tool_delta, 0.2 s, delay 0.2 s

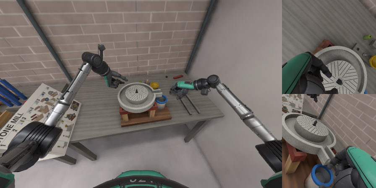R 223 447 440, -30 95 4, -77 -27 57, 24, tips 15 20 124, 15 74 125, 6 44 74, -10 40 66, -21 39 59. L -104 347 463, 81 54 22, 58 -75 -31, 14, tips 15 -26 124, 15 -67 125, 6 -44 74, -10 -40 66, -21 -39 60. Base. Head 0 42. Camera 676, 0 70 71, 100 0 0

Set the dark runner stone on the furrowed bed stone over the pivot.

R491484522501487466500t500500500i500500500m500500500r500500499l500500500 L500500500t500500500i500500500m500500500r499500500l501500500 B500500500 E501500
